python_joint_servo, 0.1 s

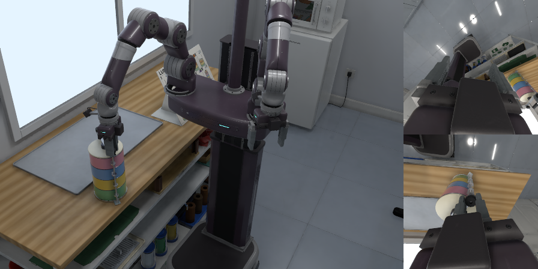R joints 5 20 30 92 1 38 -113, 451 -221 262, 0 1 -100, 96 29 0, 25. L joints 25 -18 24 125 0 49 20, 270 283 387, 1 0 -100, 71 -71 0, 94. Torso joints 882. Base. Camera 1352 652 1174, -72 -41 -56, -51 86 4
right.servo_j([0.087, 0.345, 0.532, 1.609, 0.012, 0.655, -1.965])
right.gripper.move(0.025)
left.servo_j([0.428, -0.318, 0.411, 2.186, 0.004, 0.857, 0.353])
left.gripper.move(0.094)
torso.move(0.882)
base.move(0.000, 0.000, 0.000)

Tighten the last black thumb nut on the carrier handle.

right.servo_j([0.084, 0.347, 0.530, 1.608, 0.009, 0.662, -1.471])
right.gripper.move(0.021)
left.servo_j([0.429, -0.318, 0.411, 2.186, 0.004, 0.857, 0.352])
